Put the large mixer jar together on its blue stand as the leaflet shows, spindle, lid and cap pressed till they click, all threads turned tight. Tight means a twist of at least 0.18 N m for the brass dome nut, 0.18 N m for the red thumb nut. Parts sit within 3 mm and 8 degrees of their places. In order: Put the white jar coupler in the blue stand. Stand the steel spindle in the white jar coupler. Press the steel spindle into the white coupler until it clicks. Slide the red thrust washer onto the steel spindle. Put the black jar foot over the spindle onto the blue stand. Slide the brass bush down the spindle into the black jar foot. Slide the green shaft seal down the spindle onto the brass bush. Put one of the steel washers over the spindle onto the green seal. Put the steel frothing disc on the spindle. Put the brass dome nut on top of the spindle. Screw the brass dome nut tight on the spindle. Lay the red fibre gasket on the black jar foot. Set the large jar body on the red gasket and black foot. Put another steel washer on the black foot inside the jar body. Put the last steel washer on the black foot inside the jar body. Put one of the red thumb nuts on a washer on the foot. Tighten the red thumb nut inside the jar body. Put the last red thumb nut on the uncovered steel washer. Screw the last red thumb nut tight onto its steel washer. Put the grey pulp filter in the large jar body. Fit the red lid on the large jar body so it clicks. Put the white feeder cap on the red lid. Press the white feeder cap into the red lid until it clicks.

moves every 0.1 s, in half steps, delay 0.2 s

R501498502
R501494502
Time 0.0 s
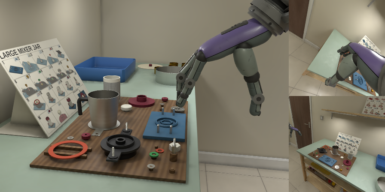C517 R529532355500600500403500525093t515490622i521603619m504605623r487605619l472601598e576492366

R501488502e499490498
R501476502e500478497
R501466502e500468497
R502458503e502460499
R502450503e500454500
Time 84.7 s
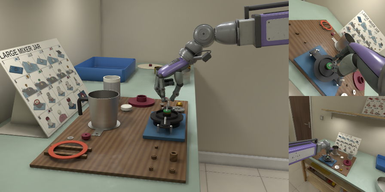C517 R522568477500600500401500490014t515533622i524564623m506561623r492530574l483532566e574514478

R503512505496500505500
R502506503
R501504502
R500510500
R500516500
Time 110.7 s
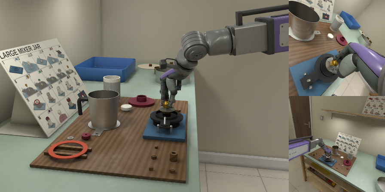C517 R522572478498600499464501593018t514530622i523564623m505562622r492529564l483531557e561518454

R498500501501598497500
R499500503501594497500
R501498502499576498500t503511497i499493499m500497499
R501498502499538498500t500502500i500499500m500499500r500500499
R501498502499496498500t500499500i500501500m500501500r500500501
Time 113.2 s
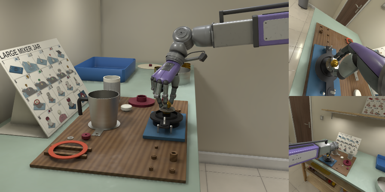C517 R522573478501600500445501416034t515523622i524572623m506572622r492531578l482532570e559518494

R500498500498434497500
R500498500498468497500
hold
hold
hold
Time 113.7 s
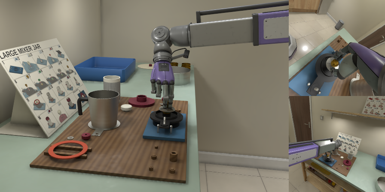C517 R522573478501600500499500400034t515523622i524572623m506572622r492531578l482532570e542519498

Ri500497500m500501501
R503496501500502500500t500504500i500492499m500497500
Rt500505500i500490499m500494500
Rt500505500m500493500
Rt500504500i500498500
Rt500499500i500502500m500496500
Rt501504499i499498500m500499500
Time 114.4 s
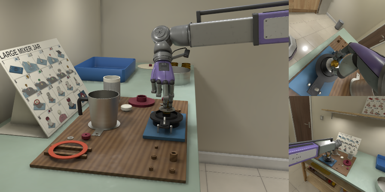C517 R522572478502600500498500400023t515527622i524564623m506567623r492531578l482532570e542519498

Rt501510497i499494499m500496498r500499497l501499497
R500498500500506500500t501511497r500499496l502499496
R500498500500538500500t501511497m500495498r500499496
R503498501500570500500t501511497i499494499r500499496l502499496
R504498502499588503500t502512496i499493498m499494497r500499496l501499496
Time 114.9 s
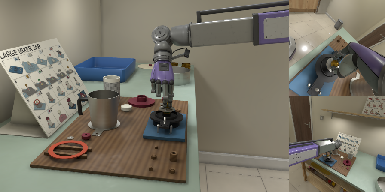C517 R522572478502600500493500400020t515529622i524564623m507566623r492530576l483531567e542519498

R503500501501598502500t502514495m499493497r500499496l501499496
R503500501501602502500t503515495i499492498m499492497r500499496l501499496
R503498501501604502500t503516495i498492498r500499496l501500497
R503498501501604502500t502515495m500491497r500499496l501500497
R503498501501606502500r500499496
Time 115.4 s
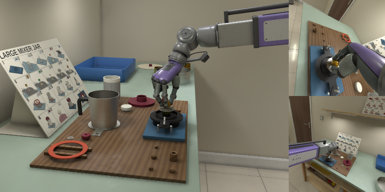C517 R522572478502600499425501434019t515530621i524563623m506566622r492529571l484530562e563518492

R503498501501602502500
R502498499501596502500r500500496l500501499
R502500499503598501500
R500500500503600501500
R500498500503602501500
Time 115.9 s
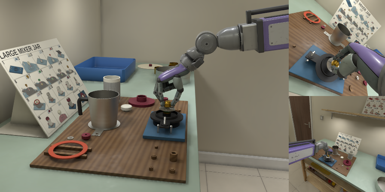C517 R522572477500600497405501531019t515530621i523563623m506566622r492528566l484530558e574517472

R500498500502608499500
R501498502502610499500
R499498503503608498500
R500498500503606498500
R500498500501602497500
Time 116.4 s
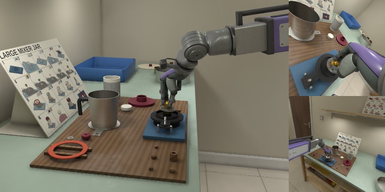C517 R522573477498600498474501596019t515530621i523563623m506566622r492528565l483531557e562518454

R501498502501598497500
R501498502501594497500
R500498500499576498500t501509497i499495499m500494498l500501500
R501498502499538498500t500502500i500499500m500499500r500500499l500500499
R503498501499494498500t500499500i500501500m500501500r500500501l500499500
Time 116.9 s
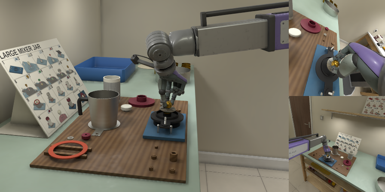C517 R522573477498600501559500580019t515530621i523563623m506566622r492528565l483531557e536519452

R503498501499452498500r500500501l500500501
R503498501500422500500t500500499i500501500m500501500
R503498501500408500500t500499500i500501500m500501500
R503498501500402500500t500496500i500504500m500504500r500500499
R504498502501398502500t500495500i500506500m500504500r500500503l500499504
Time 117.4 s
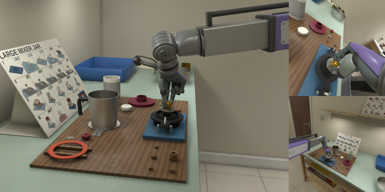C517 R522573477499600500532500595023t515528621i524565623m506567623r492528566l483531557e540519451

R504498502501394502500l500500504
R503498501501392502500t500498500r499502507l500501509
R503498501499392503500i500502500r499502506l500501505
R503498501499396503500l500500506
R502498503499400503500r500501503l500500505
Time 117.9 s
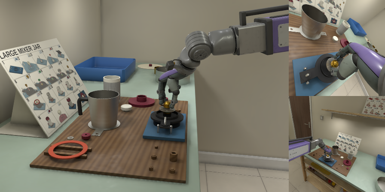C517 R522573477500600499439501580033t515523621i524571623m506571623r492529572l483531564e565518456

R502498503499404503500r500501503
R500498504499406503500
R500498504498402501500r500501501l500501502
R499498503498398501500
R498498501498394501500
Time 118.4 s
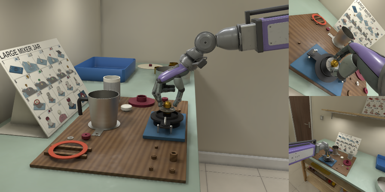C517 R522573477501600499400501500034t515523622i524572623m506571623r492531578l482531569e574518474

R498498501498394501500l500501501
R499496503497396499500
R501496502497398499500
R500498500497402499500
R501500502497406499500
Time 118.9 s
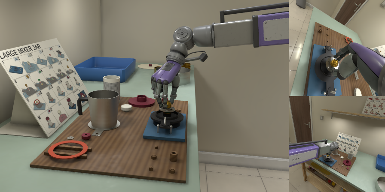C517 R522572478501600500443501418034t515523622i524572623m506571623r492532578l482532570e560518493

R501498502499430498500
R501498502499466498500
hold
hold
R500498500
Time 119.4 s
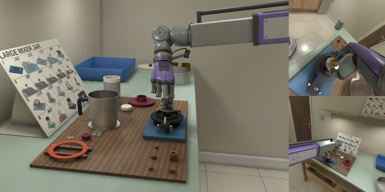C517 R522573478501600500499500400034t515523622i524572623m506571623r492532578l482532570e542519498

hold
hold
Rt500503500i500497500m500497500
R503498501500502500500t500506500i500493500m500495500
Rt500509500i500495500
Rt500504500i500495500m500495500
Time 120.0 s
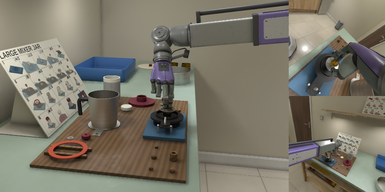C517 R522573478502600500499500400032t515524622i524571623m506571623r492532578l482532570e541519498

Rt500503500i500496500m500495500
Rt501502499i500497499m500499499
Rt502510497i499495499m500497498r500499496l501499498
R501498502500506500500t502517494i498492498m500494497l501499496
R501498502500536500500t502517494i498491497m500492497r500499496l502499496
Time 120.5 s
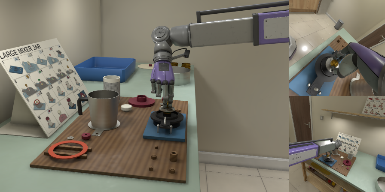C517 R522572478502600500498500400022t515529622i524566623m506566623r492532578l482532570e542519498

R502498499500570500500t502517494i499489497m500491497r500499496l502499496
R504498500500588500500r500499496l501500496
R503498501501596502500r500499496l501499496
R503498501501602502500i498490498r500499496l501499496
R504498500501606502500m500493498r500499496l501500496
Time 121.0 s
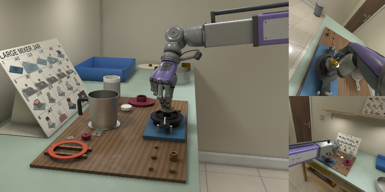C517 R522573478502600499448501415019t514531621i525565623m506564622r492530572l483531563e553519496

R504498500501606502500r500499496
R502498499501606502500r500499496
R502498499501602502500t504517494r500500496l500500498
R502498499501598502500
R502498499501596502500
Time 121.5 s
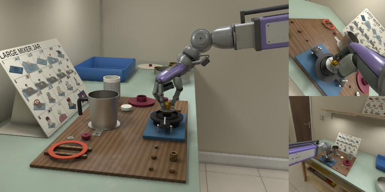C517 R522573478502600498401501486019t514531621i525565623m507564622r492529568l484531559e572518480

R501498497503596501500m499493497r500500497
R500498500503600501500
R498498501503606501500
R498498501502610499500
R500498500502608499500
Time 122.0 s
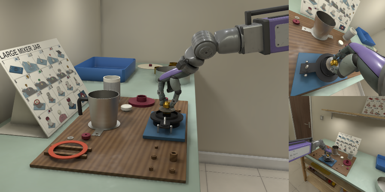C517 R522573477499600498436501577018t514531621i524565623m506564622r492529565l483530556e570518461

R500498500502606499500
R501498502502602499500
R501498502501600497500t505517494i498489497
R501498502501594497500
R498498501501578497500t503511497i498493499m500496499
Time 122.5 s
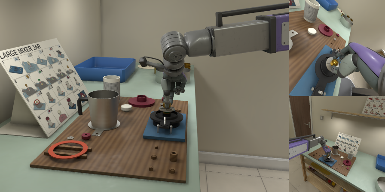C517 R522573477497600500529501596018t514531621i524565623m506564622r492529564l483530556e547519450

R501498502499542498500t500503499i500498500m500499500r500500499
R501498502499498498500t499500500i500501500m500501500r500500501
R503498501499456498500t499499500r499500500
R503500501500424500500i500501500m500501500r500500499
R504498502500410500500t500499500m500501500r500500499
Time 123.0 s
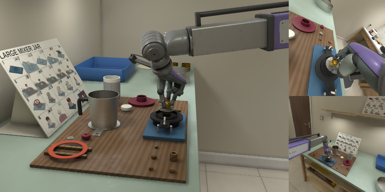C517 R522573477499600501561500580021t514530622i525567623m505565622r493529565l483530556e533519453

R503498501500404500500t500497500i500503500m500504500
R501498502501398502500t501494500i500505500m500506500r500500503l500500502
R504498502501396502500i499504500m501506500r499501506l499500508
R504498502498392501500t501497500m501503500l499500507
R503498501498392501500l499502510
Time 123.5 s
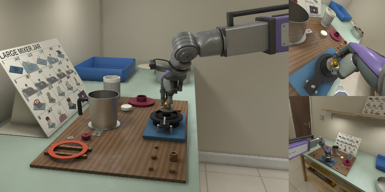C517 R522573477499600500477500597030t514525622i525571623m506570622r493529567l483530558e555518451

R501498502499396503500r500501503
R501498502499400503500r500501503
R502498503499404503500r500501503l501501504
R502498503497406502500r499501503l501501502
R499498503497404502500r499501503l501501502
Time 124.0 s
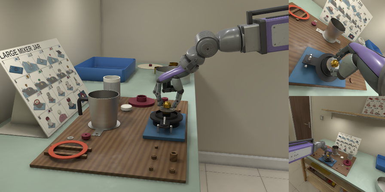C517 R522573477501600499407501536034t515523622i524572623m507572622r492531574l481532568e573518466

R499498503498400501500
R501498502498396501500r500500501
R500498500496394500500
R498498501496396500500
R498498501497398499500
